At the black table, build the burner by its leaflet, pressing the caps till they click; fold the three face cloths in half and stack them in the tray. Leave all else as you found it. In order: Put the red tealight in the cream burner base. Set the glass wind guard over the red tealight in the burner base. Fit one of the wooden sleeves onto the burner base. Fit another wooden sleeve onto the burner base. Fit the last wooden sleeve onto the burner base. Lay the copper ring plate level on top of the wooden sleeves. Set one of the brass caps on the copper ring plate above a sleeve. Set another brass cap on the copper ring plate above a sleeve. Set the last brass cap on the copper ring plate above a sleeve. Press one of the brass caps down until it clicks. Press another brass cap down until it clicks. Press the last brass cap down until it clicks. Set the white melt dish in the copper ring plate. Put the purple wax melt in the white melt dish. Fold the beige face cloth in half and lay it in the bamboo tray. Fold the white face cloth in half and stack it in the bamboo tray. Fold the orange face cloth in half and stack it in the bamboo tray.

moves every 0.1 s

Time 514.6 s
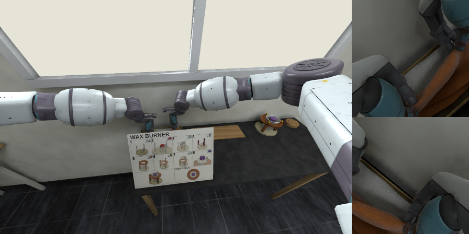C542 R499648386504596471474529592000t522551651i529572654m506569652e601541334 L458647370503596471494471404000t523450652i529429654m506432653e366543301 E495542

L500495500
L500494500
L500494500
L500495500
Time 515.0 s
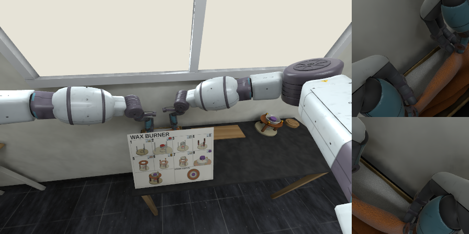C542 R499648386504596471474529592000t522551651i529572654m506569652e601541334 L458644370503596471494471404000t523450652i529429654m506432653e366542300 E495542

hold
hold
hold
hold
hold
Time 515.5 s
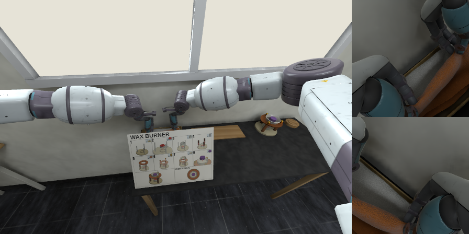C542 R499648386504596471474529592000t522551651i529572654m506569652e601541334 L458644370503596471494471404000t523450652i529429654m506432653e365542300 E495542

R499500500 L500502498
R499500500499501501500 L500504497
L500505497
L500504499
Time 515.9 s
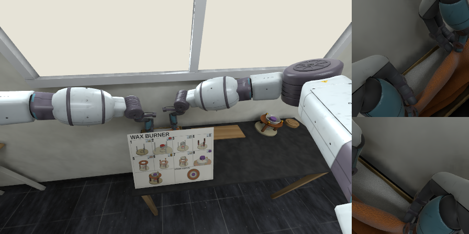C542 R499648386503595470475529592000t522551651i529572654m506569652e601542334 L458645368503596471494471404000t523450652i529429654m506432653e365543300 E495542

L500504499
L500504499
L500504499
L500503500
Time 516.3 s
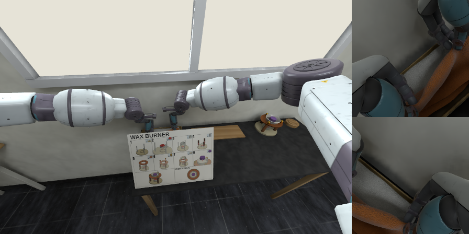C542 R499648386503595470475529592000t522551651i529572654m506569652e601542334 L458647368503596471494471404000t523450652i529429654m506432653e365544300 E495542

L500504501
L500504501
L500504501
R500501501 L500504502
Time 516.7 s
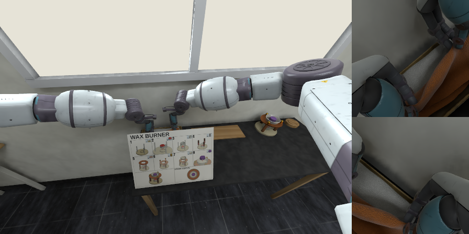C542 R499648386503595470475529592000t522551651i529572654m506569652e601542334 L458648369503596471494471404000t523450652i529429654m506432653e366545300 E495542

L500504502e503498503
R500501501 L499504503e503498503
R500501501 L499503504e502501502
R500501501 L499503503
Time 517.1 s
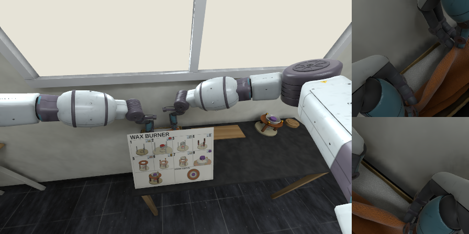C542 R499648387503595470475529592000t522551651i529572654m506569652e601542334 L458650370503596471494471405000t523450652i529429654m506432653e367544301 E495542

R500502501 L500503503
R500502502 L500503504
R501503502501500500500 L499503505501500500500
R501503503 L499503506
